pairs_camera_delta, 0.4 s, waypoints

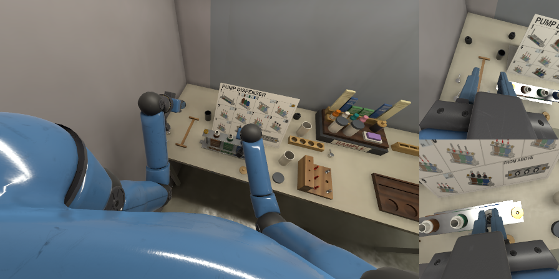R 182 -10 809, 14 5 99, 95 26 -15, 12. L -141 -159 723, 19 -21 96, 96 23 -15, 38. Base. Head 18 58. Camera 1653, 0 -53 -85

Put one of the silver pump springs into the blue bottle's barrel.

R: position x=+0 y=+0 z=+1 rotation rx=+0.1 ry=+0.0 rz=+0.0 grip=+13 | L: position x=+0 y=+0 z=+0 | base forward=+0 left=+0 turn_left=+0.0 | head pan=-0.1 tilt=+0.0
